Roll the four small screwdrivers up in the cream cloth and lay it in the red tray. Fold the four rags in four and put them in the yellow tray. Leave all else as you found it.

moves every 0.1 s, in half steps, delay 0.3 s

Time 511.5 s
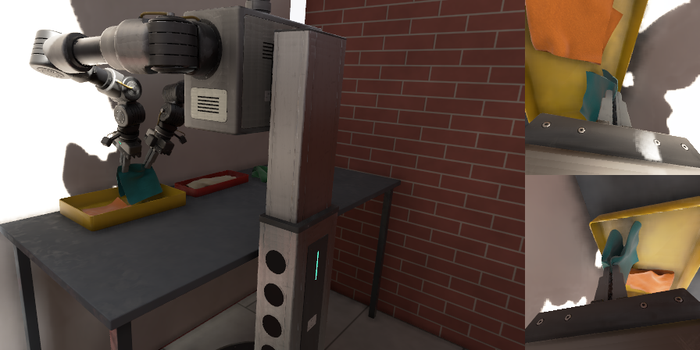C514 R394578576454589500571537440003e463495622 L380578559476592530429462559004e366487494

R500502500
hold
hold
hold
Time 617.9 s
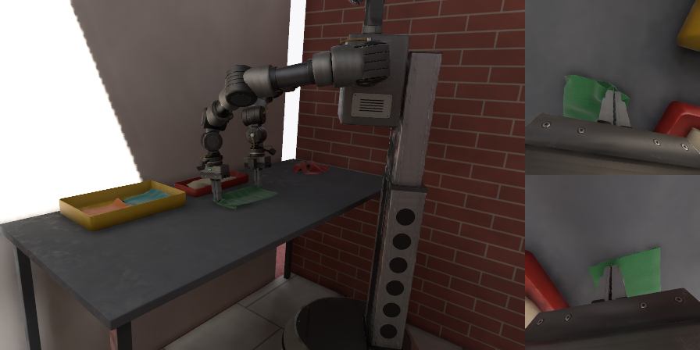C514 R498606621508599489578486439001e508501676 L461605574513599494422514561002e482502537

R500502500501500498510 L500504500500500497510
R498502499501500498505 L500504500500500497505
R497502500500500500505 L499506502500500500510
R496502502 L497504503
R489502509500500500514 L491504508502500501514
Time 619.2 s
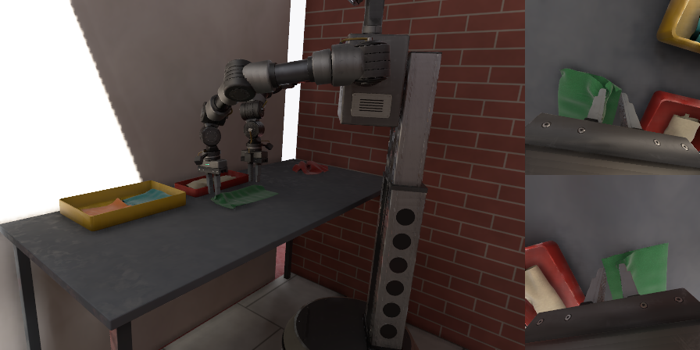C514 R493599625504600493580493441024e507496677 L458600577508600499420507559024e481498536

R492468491500478503500 L538468490504480501500
R492468491500478503505 L538470490503478500504
R492468491499478504500 L536470489504476501500
R491470489499478504505 L538468490503478503505
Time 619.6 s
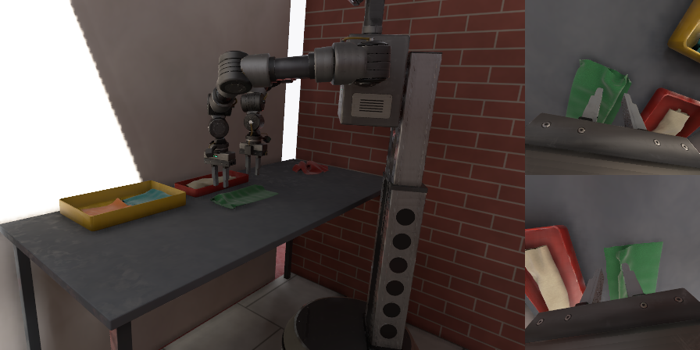C514 R491591623501600494589497454033e505487675 L465591575505600503412503547034e478492523

R492470491500478503500 L538470490502478501500
R492474491500482503500 L532474493503482500500
R495482493499488502500 L524484494501488498500
R497492497500494500500 L512492495500494500500
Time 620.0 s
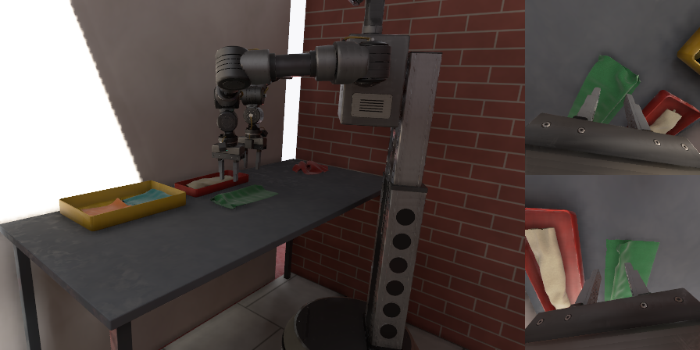C514 R490585621499600494594499467043e505483675 L472585573503600506406501534043e478490516

hold
hold
hold
hold
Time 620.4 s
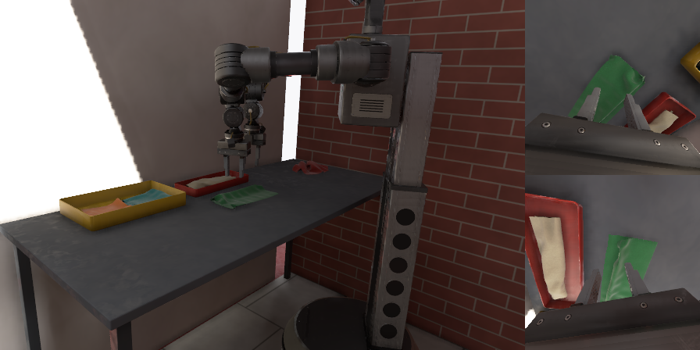C514 R489581620499600494597499474043e505480674 L476582572502600507403500526043e478488512

R497504495499492502503 L507504504501492498503
R492506491499484502507 L513506506503484500507
R489510485497474500500e494494482 L522510511503474500500
R487512481498468499503e491494477 L526512512504468501503
R486512477497464500500 L532512515504464501500
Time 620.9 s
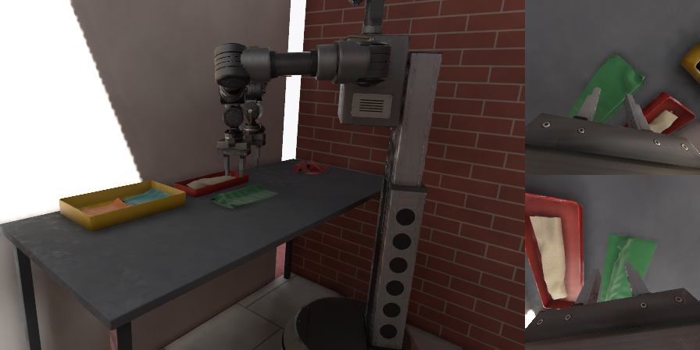C514 R488582620499600494597500476043e505480674 L476582572503600507403501524043e478489512

R486512477497462500504 L532512515504462501504
R484512478499462502500 L531512516504462501500
R483512477499462502503 L529512515504462501503e501512508
R484514478497464500500 L529514515504462501500
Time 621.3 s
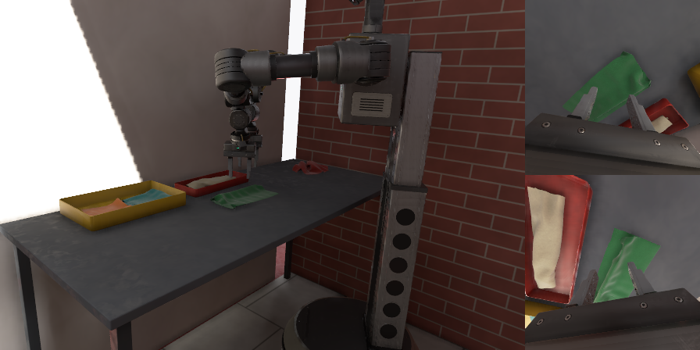C514 R486583617500600492600499497053e503480670 L481583575500600510400500504053e478492512

R484514478497464500503 L529514515504464501503
R487516478497464500500 L528516516504464501500
R488518477499462502503 L527518515504464501503
R490522478500462500500 L524524515504462501500
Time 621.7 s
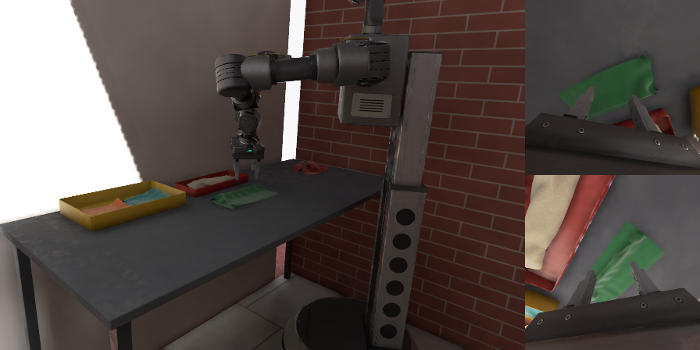C514 R482586612502600491597500523060e502481664 L487586578496599512403499477060e478495514

R493528478500464500500 L523528517504464501500
R495534478500464500500 L517534517504464501500
R497540479500464500503 L513540519503464503503
R498542477500462500500e500536466 L511544518503462503500
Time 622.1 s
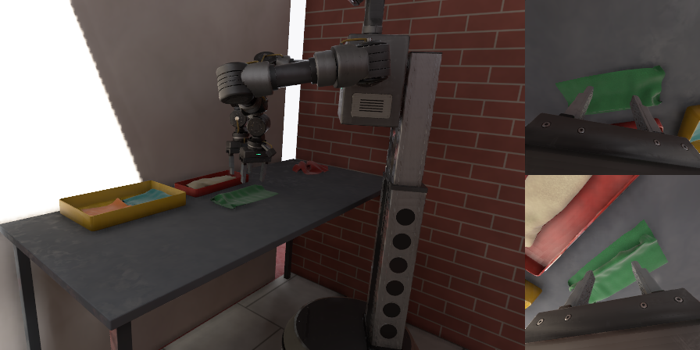C514 R480589608505599491588500548066e500483657 L493589581492599514412500453066e479501517

R500542479499464502500e499542470 L511542518505464504500
R502534483499474502500e500530476 L507532514503472503500
R501522490500484500500e502514483 L505520510502484501500
L502510504
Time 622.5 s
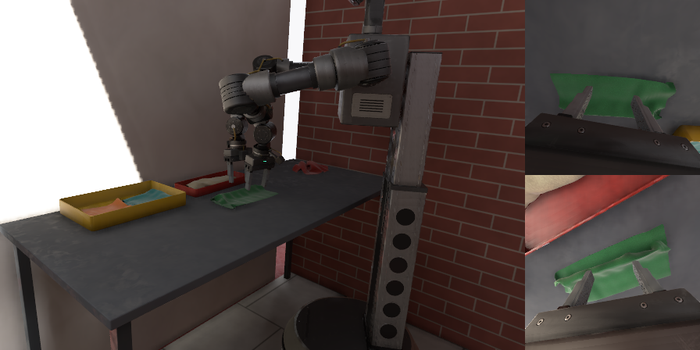C514 R479596603507599492573500569069e500488649 L496596584487598514427500432069e482509522

L502504501500498500500
R500502500
L500502500
hold
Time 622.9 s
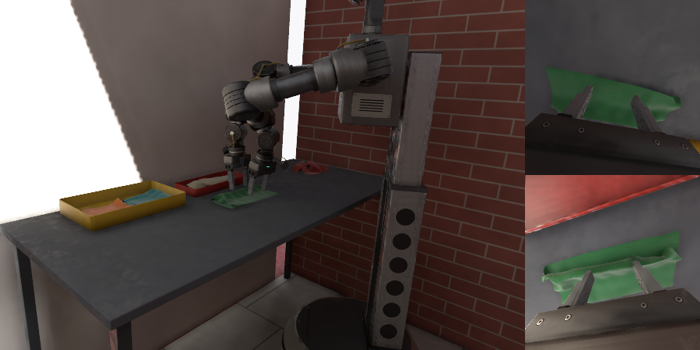C514 R479601601509599493563500578069e500493646 L497601587484598513437500422069e483513526

R500506500 L501506498
R500512500 L501512498
R500520500 L500522500
R499528502 L497530500
R499530502e506530502 L498530499
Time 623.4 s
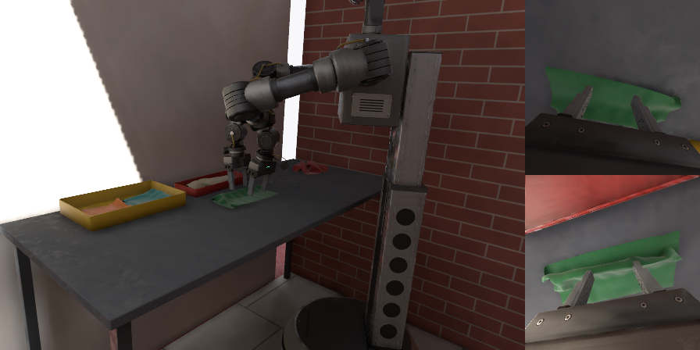C514 R479601601508599493563500578069e500493645 L497601586484598513437500422069e484514525

R500524500e506528505 L500524500
R500514500500500503500e503518505 L500514500
hold
R500502500
